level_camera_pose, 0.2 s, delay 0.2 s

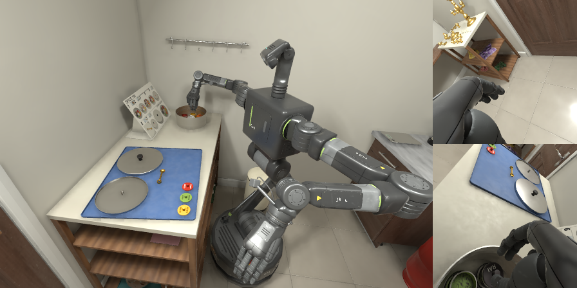R -127 594 1373, 0 100 0, -33 0 -94, 28, tips 15 25 124, 24 68 125, 6 69 126, -10 40 65, -22 39 60. L 127 579 309, 0 100 0, 72 0 70, 96, tips 15 12 123, 21 -106 124, 4 -106 125, -13 -107 122, -28 -104 102. Base. Camera 747, 3 55 84, 100 -5 0
R468649593500600500467500406028t500500500i500500500m500500500r500500500l500500500 L532645327500600500572500570096t500500500i500500500m500500500r500500500l500500500 B500500500

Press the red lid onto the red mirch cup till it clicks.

R460649568499600500463500407028
